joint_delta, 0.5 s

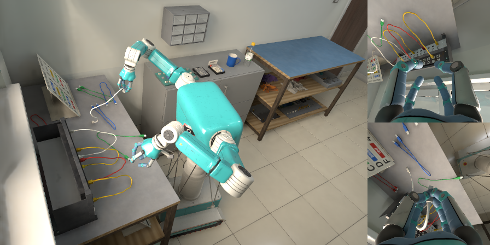R joints 109 72 -64 109 108 -104 -46, 434 -250 288, 19 -6 -98, -33 94 -12, 5, tips 0 -2 122, 6 0 124, 0 17 123, -13 0 122. L joints 116 93 -76 115 105 -74 -13, 476 298 325, 54 -21 -82, -31 86 -42, 36, tips 0 25 123, 25 0 123, 0 -25 123, -25 0 123. Torso joints 293. Base. Camera 644 985 1164, -34 -68 -66, -93 33 14

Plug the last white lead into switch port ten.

R528527505556536487031495t500523482i463500466m500466475r530500476 L500500500500500500500499i500500500m500500500r500500500 B500500500
